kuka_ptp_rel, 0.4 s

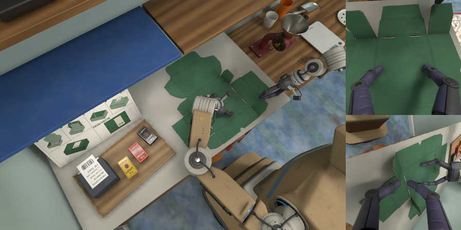R joints 122 47 -116 123 -39 9 101, 400 -136 921, 22 57 -79, 28 74 61, 12, tips 0 -13 144, 0 16 146. L joints 90 16 -83 69 -62 18 147, 486 13 867, 1 -63 -78, -100 -1 0, 90, tips 0 52 146, 0 -54 146. Torso joints 398. Base. Camera 249 485 1874, 31 -22 -93, -57 -82 0

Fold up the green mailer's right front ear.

R: PTP_REL {A1 0.85, A2 -6.67, A3 1.32, A4 -0.25, A5 1.05, A6 -2.14, A7 6.45}
R: GRIP(10.6)
R: SET_thumb({thumb_x 0.0, thumb_y -1.5, thumb_z 0.6})
L: PTP_REL {A1 0.23, A2 -0.05, A3 0.13, A4 0.20, A5 -0.18, A6 -0.09, A7 0.27}
L: GRIP(75.1)
L: SET_thumb({thumb_x 0.0, thumb_y -3.5, thumb_z -0.8})
L: SET_index({index_x 0.0, index_y 5.0, index_z -0.1})
SET_torso({t1 -1.6})
